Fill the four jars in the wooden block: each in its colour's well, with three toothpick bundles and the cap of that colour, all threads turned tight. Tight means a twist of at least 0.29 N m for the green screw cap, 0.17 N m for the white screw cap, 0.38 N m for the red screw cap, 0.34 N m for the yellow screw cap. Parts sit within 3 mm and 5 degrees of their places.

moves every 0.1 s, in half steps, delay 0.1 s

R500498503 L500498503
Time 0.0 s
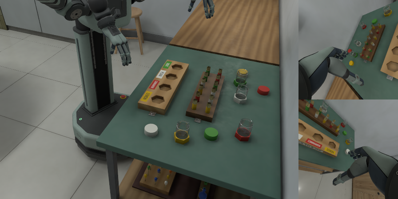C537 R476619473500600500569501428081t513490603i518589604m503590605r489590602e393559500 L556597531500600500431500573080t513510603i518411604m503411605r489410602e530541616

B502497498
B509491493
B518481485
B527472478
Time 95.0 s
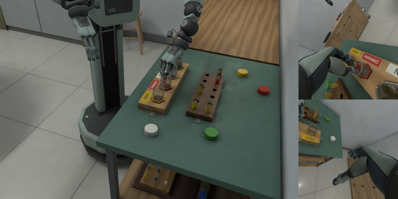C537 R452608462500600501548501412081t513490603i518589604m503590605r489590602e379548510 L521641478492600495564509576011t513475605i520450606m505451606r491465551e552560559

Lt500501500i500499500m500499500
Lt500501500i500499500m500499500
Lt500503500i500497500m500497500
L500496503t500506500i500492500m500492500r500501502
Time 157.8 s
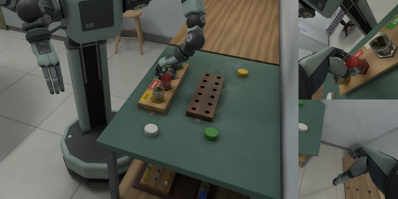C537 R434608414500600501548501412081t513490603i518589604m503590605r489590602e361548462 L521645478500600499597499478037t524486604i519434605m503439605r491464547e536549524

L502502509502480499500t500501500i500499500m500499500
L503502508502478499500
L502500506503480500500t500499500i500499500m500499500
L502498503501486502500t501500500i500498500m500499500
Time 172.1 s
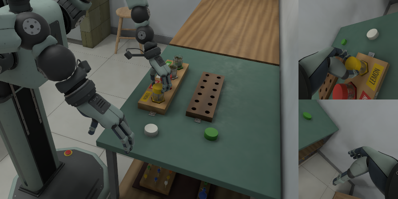C537 R480608358499600500593501464081t513490603i518589604m503590605r489590602e393548347 L513643458498600499443500582039t514487605i520435605m505436605r491464547e478539514

L500504500499612498500
L500502500499614498500
L500504500497614500500
L500504500497614500500
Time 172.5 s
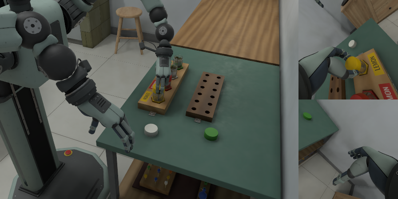C537 R480608358499600500593501464081t513490603i518589604m503590605r489590602e393548347 L513643458498600500519500598039t514487605i520435605m505436605r491464547e485547512

L499502498497614500500
L499504498500614500500
L497504500500614500500
L497504500497612500500
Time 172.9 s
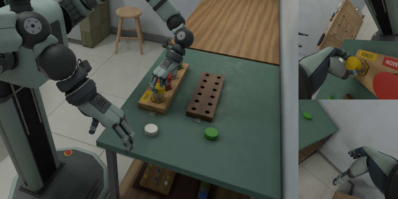C537 R480608358499600500593501464081t513490603i518589604m503590605r489590602e393548347 L513643458498600502585501553039t514487605i520435605m505436605r491464547e490556498

L498504501498612501500
L498504501498610501500t500466489
L498504501500600500500
L498504501500580500500
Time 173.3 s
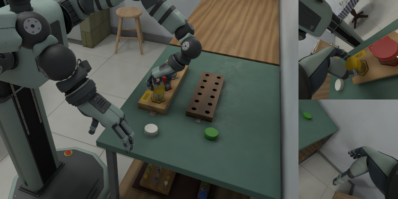C537 R480608358499600500593501464081t513490603i518589604m503590605r489590602e393548347 L513643458498600502598502478039t513487604i520435605m505436605r491464547e488561480

L497502500498546501500
hold
hold
hold
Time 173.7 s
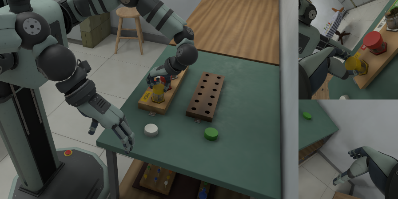C537 R480608358499600500593501464081t513490603i518589604m503590605r489590602e393548347 L513643458499600503588502452039t512487604i520435605m505435605r491464547e486562475

L498500501t501477495i499512498m500511498
L498500501499502498500t500494500i500503500m500503500
Lt500501500i500499500m500500499
L498500501m500500499
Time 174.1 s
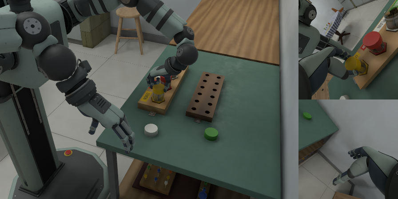C537 R480608358499600500593501464081t513490603i518589604m503590605r489590602e393548347 L513643458499600502587502451041t513488605i521434606m505434606r491464547e486561474

Lt500500499i499500500m500500499
L500500503500494500500t500501500i500499500m500499500
L500500503500466500500t500503500i500497500m500497500
L500500503500436500500t500507500i500493500m500493501r500501503
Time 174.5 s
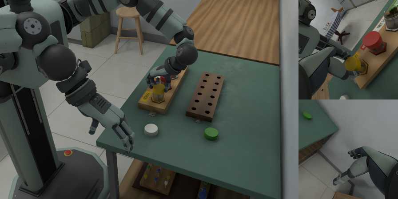C537 R480608358499600500593501464081t513490603i518589604m503590605r489590602e393548347 L513643458499600503589502455044t513490604i521432606m505433605r491464547e487561477

L500500503498410501500i499493500m500492501r500502505
L500498503500396500500t500503500i499496500m500496500r500502506
L498498504500392500500i500500499m500500499
L500498503499392498500t500499500r500501503
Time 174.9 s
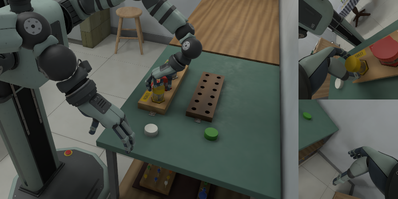C537 R480608358499600500593501464081t513490603i518589604m503590605r489590602e393548347 L513644458498600502598502520057t513495604i520426606m505426605r491466553e491557494

L500498503500392500500i500501500m500501500
L500498503500392500500e483460577
L500500503500390500500r500500501
L500498503499390498500
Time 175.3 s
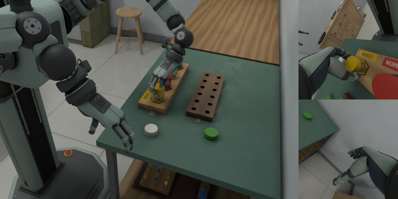C537 R480608358499600500593501464081t513490603i518589604m503590605r489590602e393548347 L513644458497600500554501584055t513495604i520427605m505427605r492467555e487549510

L500498503502392499500
L498498501502392499500
L498500501500390500500
L498498501499392498500
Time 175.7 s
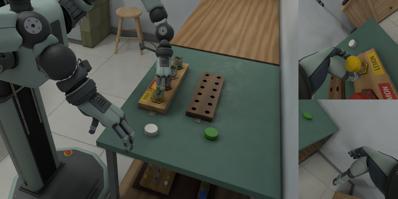C537 R480608358499600500593501464081t513490603i518589604m503590605r489590602e393548347 L513644459498600499478500597055t513495604i520427605m505427605r492466555e480541516

L498498501500396497500
L498498501502398499500e481478440
L500500500502402499500e496496444
L500498500499406498500e502506432
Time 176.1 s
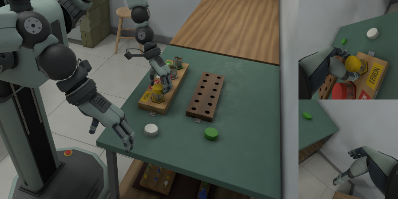C537 R480608358499600500593501464081t513490603i518589604m503590605r489590602e393548347 L513644459499600499417500556055t513495604i520427605m505427605r492466555e476536506

L500498503499404498500
L498498501500400500500
L497498500502394499500e476518383
L497500500502390499500
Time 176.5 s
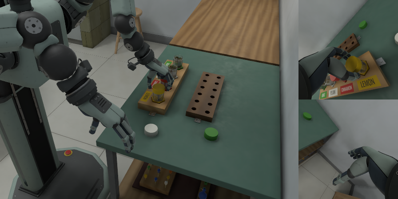C537 R480608358499600500593501464081t513490603i518589604m503590605r489590602e393548347 L513643459501600500402501480055t513495604i520427605m505427605r492466555e472537484

L498500501500390500500e505542429
L500500503500390500500
L498500504500394500500
L497500502500404500500
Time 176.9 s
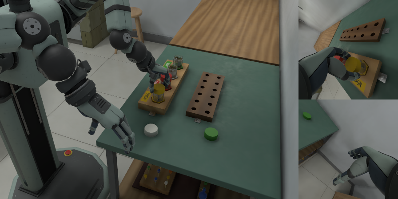C537 R480608358499600500593501464081t513490603i518589604m503590605r489590602e393548347 L513643459501600501438501421055t513495604i520427605m505427605r492466555e473546471

L496500501500426500500
L497500502500462500500
hold
L500498503500500500500
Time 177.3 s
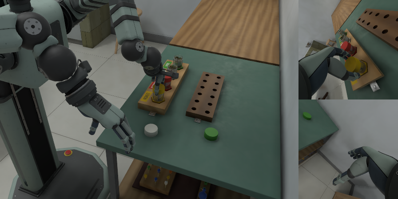C537 R480608358499600500593501464081t513490603i518589604m503590605r489590602e393548347 L513643458501600501477501403055t513495604i520427605m505427605r492466555e475551467

hold
hold
L498498504498500501500t500497500i500502500m500503500
L499498506t500494500i500504500m500505500
